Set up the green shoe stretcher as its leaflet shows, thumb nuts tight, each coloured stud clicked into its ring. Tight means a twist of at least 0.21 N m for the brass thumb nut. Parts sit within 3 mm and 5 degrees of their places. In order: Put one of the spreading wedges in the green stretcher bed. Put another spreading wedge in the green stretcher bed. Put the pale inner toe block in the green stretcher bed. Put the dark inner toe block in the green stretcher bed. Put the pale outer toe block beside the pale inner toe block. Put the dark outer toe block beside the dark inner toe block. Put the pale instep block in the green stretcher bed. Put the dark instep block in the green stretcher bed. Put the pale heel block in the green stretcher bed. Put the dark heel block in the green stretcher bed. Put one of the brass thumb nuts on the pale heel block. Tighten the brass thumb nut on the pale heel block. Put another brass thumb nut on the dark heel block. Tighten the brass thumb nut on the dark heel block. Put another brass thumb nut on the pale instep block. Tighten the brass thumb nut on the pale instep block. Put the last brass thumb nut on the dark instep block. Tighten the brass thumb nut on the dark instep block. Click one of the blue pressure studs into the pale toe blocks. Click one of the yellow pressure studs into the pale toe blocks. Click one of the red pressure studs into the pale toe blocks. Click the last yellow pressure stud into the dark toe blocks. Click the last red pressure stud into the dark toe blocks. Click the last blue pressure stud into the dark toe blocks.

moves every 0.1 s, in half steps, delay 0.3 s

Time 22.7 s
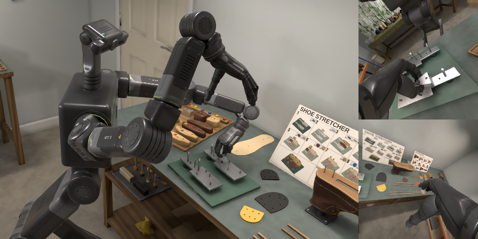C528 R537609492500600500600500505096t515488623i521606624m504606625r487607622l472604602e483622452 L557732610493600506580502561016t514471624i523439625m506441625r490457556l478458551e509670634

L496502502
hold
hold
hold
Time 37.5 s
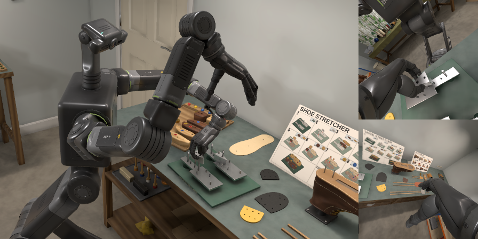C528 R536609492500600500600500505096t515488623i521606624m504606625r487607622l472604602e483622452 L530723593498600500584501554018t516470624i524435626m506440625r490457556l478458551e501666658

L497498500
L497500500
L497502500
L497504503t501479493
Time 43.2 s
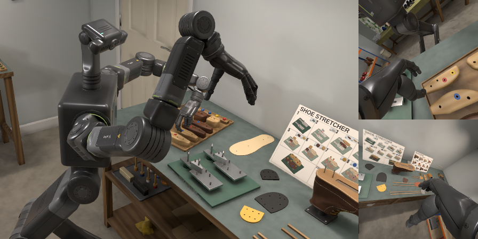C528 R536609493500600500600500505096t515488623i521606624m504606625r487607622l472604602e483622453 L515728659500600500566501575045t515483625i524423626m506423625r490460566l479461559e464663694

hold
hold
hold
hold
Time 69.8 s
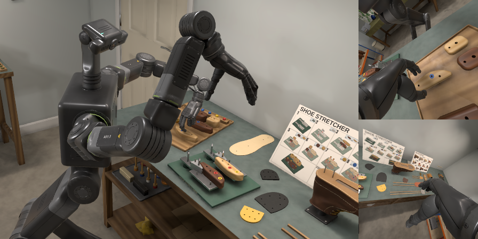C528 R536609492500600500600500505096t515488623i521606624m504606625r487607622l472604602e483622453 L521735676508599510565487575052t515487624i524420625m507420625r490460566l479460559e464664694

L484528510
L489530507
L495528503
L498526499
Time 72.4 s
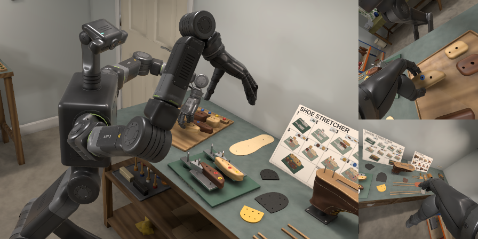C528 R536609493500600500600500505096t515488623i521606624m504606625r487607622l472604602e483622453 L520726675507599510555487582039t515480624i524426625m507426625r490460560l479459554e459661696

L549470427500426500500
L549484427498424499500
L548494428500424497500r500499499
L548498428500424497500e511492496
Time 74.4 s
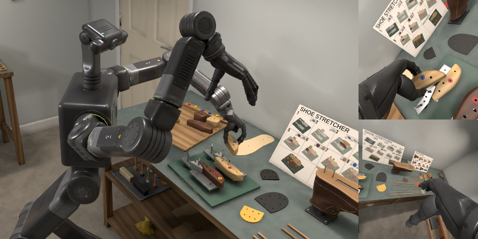C528 R537609492500600500600500505096t515488623i521606624m504606625r487607622l472604602e483622452 L567713607488599496406487469039t515480624i524426625m507426625r490458556l478458551e497651665

L503546497e507522482
L496524502
hold
hold
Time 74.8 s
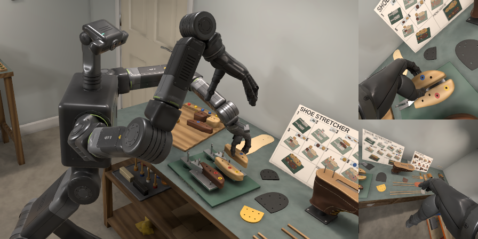C528 R537609492500600500600500505096t515488623i521606624m504606625r487607622l472604602e483622453 L572724600489599493418487445039t515480624i524426625m507426625r490458556l478458551e506655650

L499498502
L499498502
hold
L497498503
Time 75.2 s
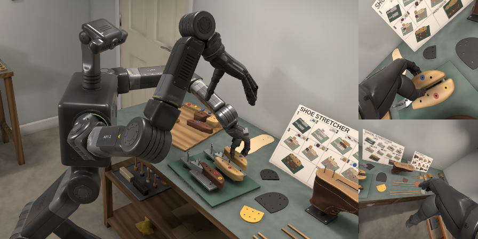C528 R536609492500600500600500505096t515488623i521606624m504606625r487607622l472604602e483622452 L572726600490599493418488445039t515480624i524426625m507426625r490458556l478458551e506657649

L496498505
hold
hold
hold
L500500503
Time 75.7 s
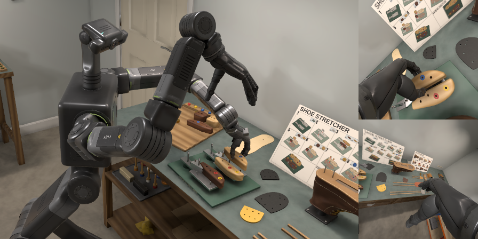C528 R537609492500600500600500505096t515488623i521606624m504606625r487607622l472604602e483622452 L572726600490599493418488445039t515480624i524426625m507426625r490458556l478458551e506657649

L505504504500502500500
L503510503
L500512503
L497512500
L497510500
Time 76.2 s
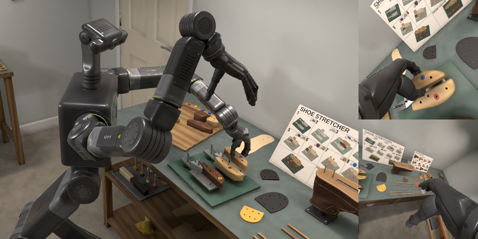C528 R536609492500600500600500505096t515488623i521606624m504606625r487607622l472604602e483622452 L573728600490599493417488445039t515480624i524426625m507426625r490458556l478458551e506658649

L496510499
L496508502
L496506502
L499506502
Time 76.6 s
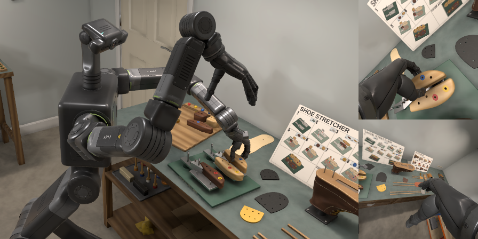C528 R537609492500600500600500505096t515488623i521606624m504606625r487607622l472604602e483622452 L572730600490599493417488445039t515480624i524426625m507426625r490458556l478458551e506659649

L499506502
L499506502
hold
L496500502
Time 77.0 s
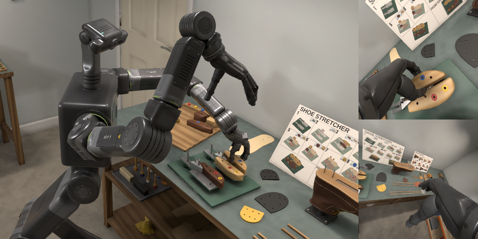C528 R536609492500600500600500505096t515488623i521606624m504606625r487607622l472604602e483622452 L572732600490599493417488445039t515480624i524426625m507426625r490458556l478458551e506660649

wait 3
Lt501487498i499507499m500507498
Lt500501500i500501500m500501500
Li500499500m500499500
Lt500501500i500498500m500498500
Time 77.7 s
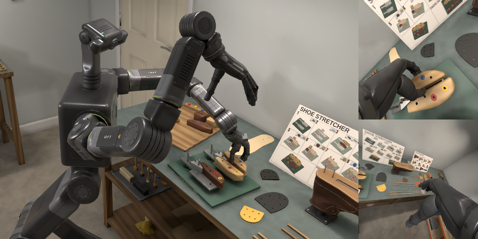C528 R537609492500600500600500505096t515488623i521606624m504606625r487607622l472604602e483622452 L572733600490599493417488445039t515480624i524426625m507426625r490458556l478458551e506661649

Lt500501500i500498500m500498500
L499500502t500503500i500498500m500498500
Lt500507500i500496500m500496500r500500503l500501501
Lr500501504l501503503
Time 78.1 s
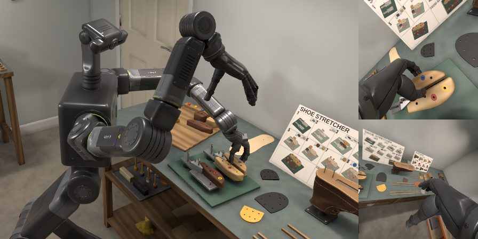C528 R536609492500600500600500505096t515488623i521606624m504606625r487607622l472604602e483622452 L572733600489599493417487445043t515482624i524424625m507424625r490458556l478458551e506661649

L497500500t499506500i499497500r500503505l501502505
Lt499504500r500501505
Lr500500504l500500502
Lr500499503l500500502
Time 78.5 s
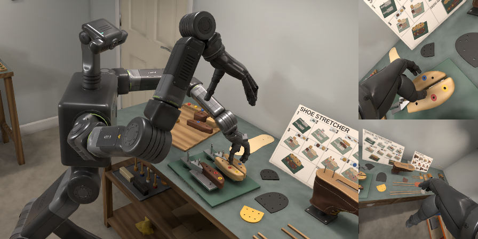C528 R537609492500600500600500505096t515488623i521606624m504606625r487607622l472604602e483622452 L572733600489599493417487445052t515487624i524421625m507420626r490459559l479461553e506661648

L499486502t500500501r500500502
L499466502r500500502l500500502
L499460502t500498500l500500502
L499474502t500497500
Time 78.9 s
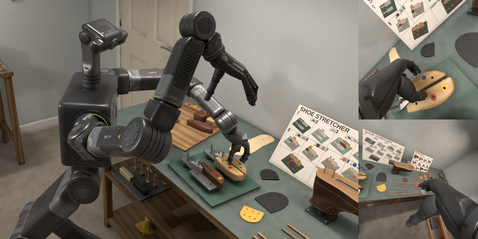C528 R536609492500600500600500505096t515488623i521606624m504606625r487607622l472604602e483622452 L572733600489599493417488445055t515490624i523420625m507419625r490459564l479461557e506661648

hold
hold
hold
L492476519500498500500t500498500i500501500m500502500
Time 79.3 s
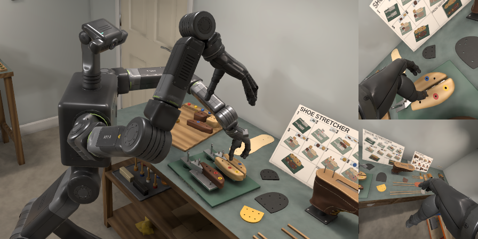C528 R536609492500600500600500505096t515488623i521606624m504606625r487607622l472604602e483622452 L572728600490599493417488445053t515488625i523420625m507419625r490459566l478461559e506658649

L484458539t501492499i500504500m499505499r500500499l501500499e486470533
L472462575500494500500t500497500i500501500m500502500r499500500l501500500
L459482605500492500500t500501500m500499500
L451494628500490500500r500500501l500500501
L449498633500490500500e432496597
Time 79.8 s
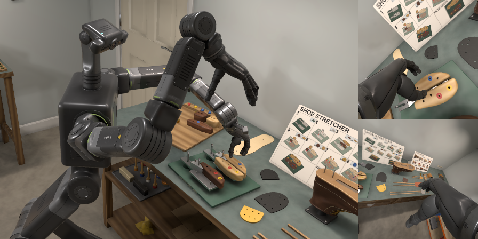C528 R537610492500600500600500505096t515488623i521606624m504606625r487607622l472604602e483622452 L571724603490599494418488445049t515485625i523421625m507421625r490459566l479461559e504656652

L452498633499490502500e424494591
L452498633499490502500e419500584
L450496635500490500500e414500577
L448502635500490500500e409506571
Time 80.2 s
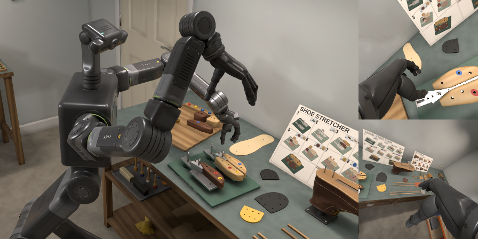C528 R536609492500600500600500505096t515488623i521606624m504606625r487607622l472604602e483622453 L563722626491599493421488440050t515486625i523421625m506421625r490459566l479461560e493654671

L449498633500490500500e410504561
L450498632499490502500e409506552
L450500632499490502500e410508545
L449500633500490500500e413510538
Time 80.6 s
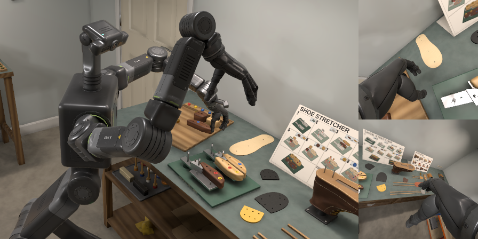C528 R536610492500600500600500505096t515488623i521606624m504606625r487607622l472604602e483622453 L553722653491599492425488435050t515486625i523421625m507421625r490459566l479461560e476654687

L450504632500490500500e416510530
L451510630502490501500e426514522
L455528616500492500500e443512516
L462544598500492500500
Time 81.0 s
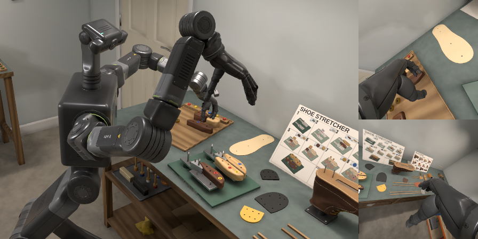C528 R536609492500600500600500505096t515488623i521606624m504606625r487607622l472604602e483622452 L543722679491599490430487430050t515486625i523421625m507421625r490459566l479461560e458655696

L474556567
L487554536
L496534512
L499512502
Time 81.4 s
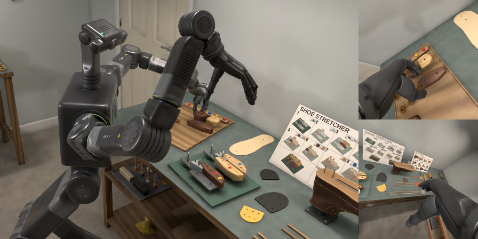C528 R536609493500600500600500505096t515488623i521606624m504606625r487607622l472604602e483622452 L534727703491599489434486426050t515486625i523421625m507421625r490459566l479461560e446658700

hold
hold
hold
hold
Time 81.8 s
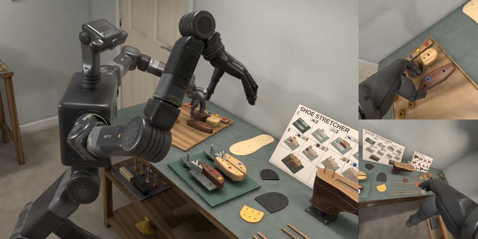C528 R536609493500600500600500505096t515488623i521606624m504606625r487607622l472604602e483622452 L533735708491599489435486425050t515486625i523421625m507421625r490459566l479461560e445659700

L501496496
L502496494
hold
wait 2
L508510491
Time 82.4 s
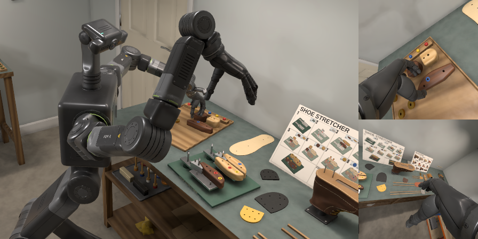C528 R536609493500600500600500505096t515488623i521606624m504606625r487607622l472604602e483622453 L533735708491599489435486425050t515486625i523421625m507421625r490459566l479461560e445659700

L515522481503498500500
L515534481
L509540489
L504538495
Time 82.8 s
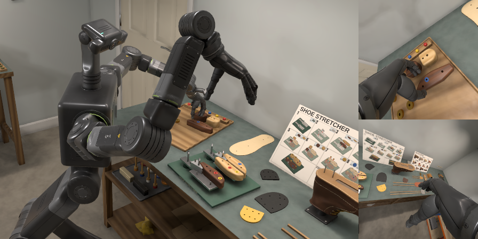C528 R536609493500600500600500505096t515488623i521606624m504606625r487607622l472604602e483622453 L534737706491599490436487425050t515486625i523421625m507421625r490459566l479461560e448659699

L500528497
L498514499
hold
hold
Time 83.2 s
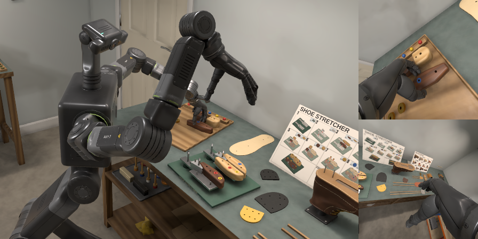C528 R536609493500600500600500505096t515488623i521606624m504606625r487607622l472604602e483622452 L536745704491599491436487424050t515486625i523421625m507421625r490459566l479461560e452661698

hold
Lt500494500i500505500m500505500
hold
Li500505500m500505500
Lt500500499i500499500m500505500
Lm500505500
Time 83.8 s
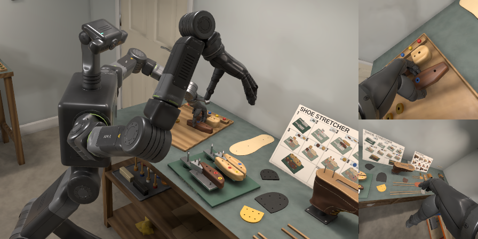C528 R536609493500600500600500505096t515488623i521606624m504606625r487607622l472604602e483622452 L536746704491599491436487424048t515485625i523422625m506421625r490459566l479461560e452661698

Lt500498500i500501500m500501500
Lt501487498i500507499m500503498r500500498l500500499
Lt502477496i499511498m500507497r500500497l500500497
Lt502473493i499513497m499512496l501500497
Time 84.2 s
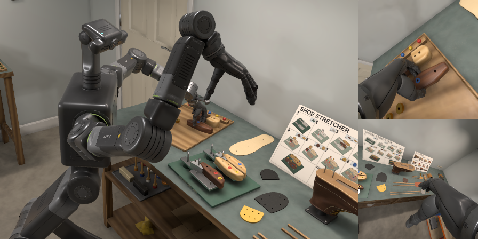C528 R536609493500600500600500505096t515488623i521606624m504606625r487607622l472604602e483622452 L536746705491599491436487424043t515483624i524423626m506427626r490459566l479461560e452661698

Li499513497r500500497
L498482499i499514497m499513496r500500497l501499497
L500452497500502500500
L500418490500508500500r500500497
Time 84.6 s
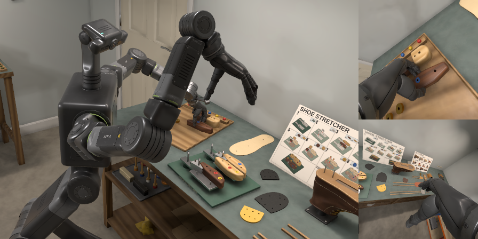C528 R536609493500600500600500505096t515488623i521606624m504606625r487607622l472604602e483622452 L536746705492599491436487424038t515480624i524425625m507427625r490459564l479461557e452661698

L499390476500516500500r500500497l500500498
L501382452500532500500
L501392426500552500500r500499497l500500498
L500416408500568500500
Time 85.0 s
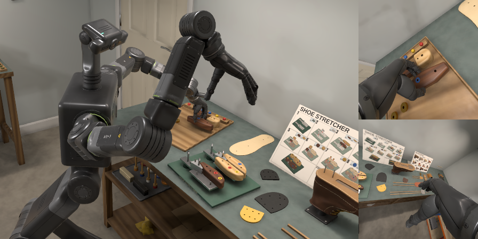C528 R536609493500600500600500505096t515488623i521606624m504606625r487607622l472604602e483622453 L536738704491599491434487426038t515479624i524425625m506427625r490459561l479460555e449660699

L500444398499574502500e492488504
L502470396499576502500r499499499l500499499e504490501
L502486396499576502500e514492499
L500494395500576500500e520494498
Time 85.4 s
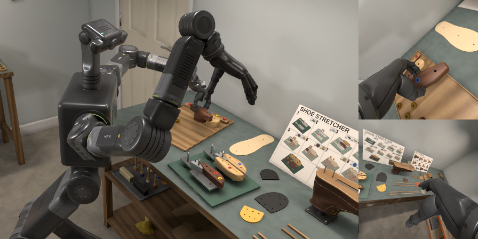C528 R536609492500600500600500505096t515488623i521606624m504606625r487607622l472604602e483622452 L536716689489599495411488456038t515479624i524425625m506427625r491459557l479460552e443657700

L499496396498576499500r500499499l500499499
L499498396500576500500
L499500396499574502500
L500498395499576502500
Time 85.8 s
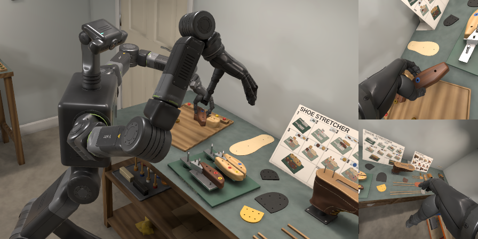C528 R536609493500600500600500505096t515488623i521606624m504606625r487607622l472604602e483622453 L536713668487599502401487506038t515479624i524425625m506427625r490458557l478459551e447655700

L500498398497576500500
L500498398498576499500e567490474
L498498398500574500500
L498496398500576500500
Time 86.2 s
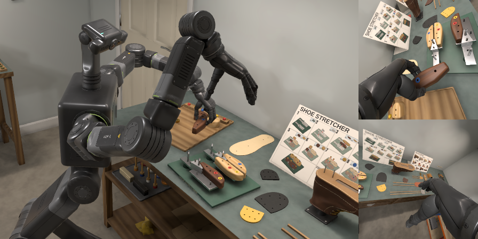C528 R536609492500600500600500505096t515488623i521606624m504606625r487607622l472604602e483622453 L536713648489599508417487555038t515479624i524425625m506427625r490457556l478458551e457655697

L498498398500576500500
L499498396500576500500
L498498398500574500500e586500438
L498498401499574502500
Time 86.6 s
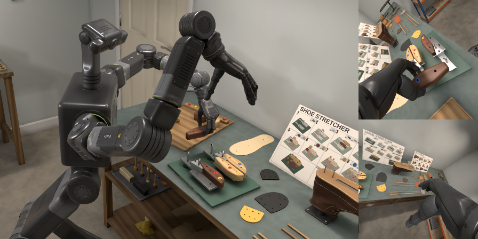C528 R536609492500600500600500505096t515488623i521606624m504606625r487607622l472604602e483622452 L537713630493599512450486585038t515479624i524425625m506427625r490457556l478458551e468653692

L498498401499576502500
L496498399498576499500
L498496401498574499500e575508407
L498496401500574500500e571504396
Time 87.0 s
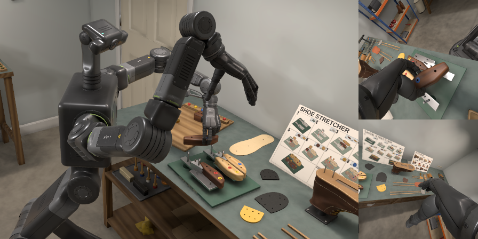C528 R537609492500600500600500505096t515488623i521606624m504606625r487607622l472604602e483622453 L537714610500599514499486599038t515479624i524425625m506427625r490457556l478458551e484654680

L498496401500576500500e566504386
L497510405500572500500e556512383
L497536418500562500500e544524389
L498554442500544500500e527532416
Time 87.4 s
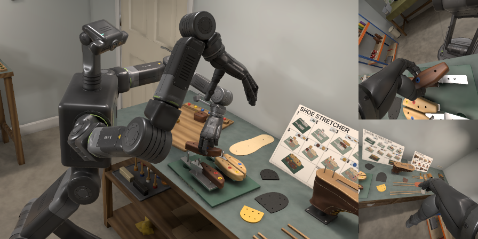C528 R537610492500600500600500505096t515488623i521606624m504606625r487607622l472604602e483622453 L537714590506599511548487587038t515479624i524425625m506427625r490457556l478458551e500656662

L497564472498524499500e512536456
L498550496
L499524504
hold
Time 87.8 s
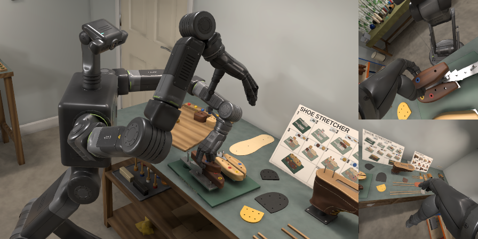C528 R536609492500600500600500505096t515488623i521606624m504606625r487607622l472604602e483622452 L537719573510599508580487558038t515479624i524425625m506427625r490457556l478458551e508660641

hold
hold
hold
hold
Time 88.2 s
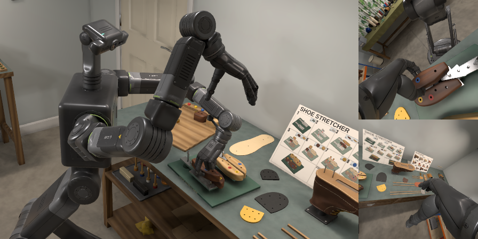C528 R536609492500600500600500505096t515488623i521606624m504606625r487607622l472604602e483622453 L537726572511599507582487556038t515479624i524425625m506427625r490457556l478458551e509664639

L496498505
hold
L496498505
hold
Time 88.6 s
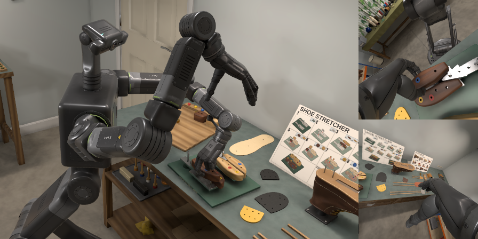C528 R537609492500600500600500505096t515488623i521606624m504606625r487607622l472604602e483622453 L537726572511599507582487556038t515479624i524425625m506427625r490457556l478458551e509664639

hold
hold
L496500502503500503500
L494504501503500505500
L494508501
